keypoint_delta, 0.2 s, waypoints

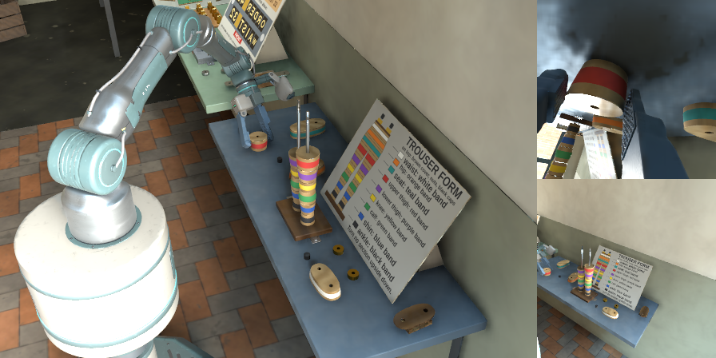R -38 1016 1545, 37 74 -56, 84 0 55, 63. Base. Camera 1041, -2 60 80, 100 4 0

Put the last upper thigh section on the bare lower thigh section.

R500500499514499510485499491
